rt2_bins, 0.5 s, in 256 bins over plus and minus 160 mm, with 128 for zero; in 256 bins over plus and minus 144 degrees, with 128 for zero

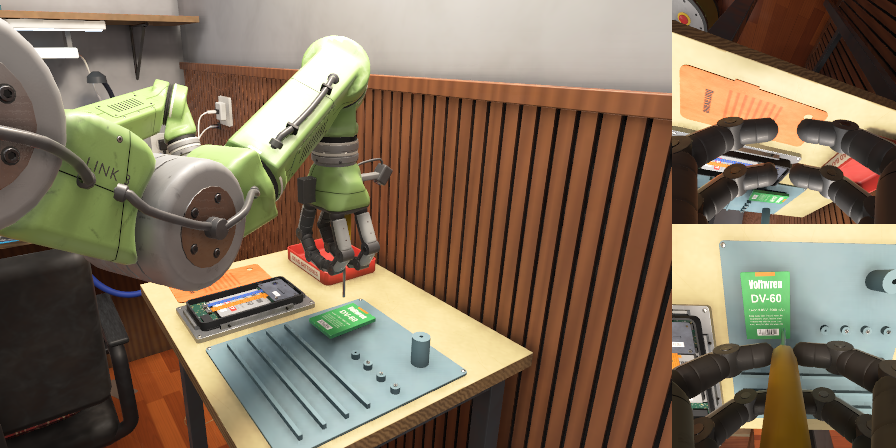R 513 -9 934, 0 0 -100, -9 -100 0, 11, tips 19 -13 131, 18 13 130, -18 5 129, -18 -5 130. L 505 322 896, 9 -41 -91, 98 22 0, 12, tips 18 16 131, 18 -12 131, -18 -12 131, -18 12 131. Base. Camera 116 -478 1218, 61 72 -34, 76 -65 0

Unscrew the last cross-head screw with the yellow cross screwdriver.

0 153 59 127 128 128 85 255 128 128 128 128 128 128 128 128 128 128 128 128 129 57 119 134 130 142 245 128 129 128 128 128 128 128 128 128 128 128 128 128 128 128
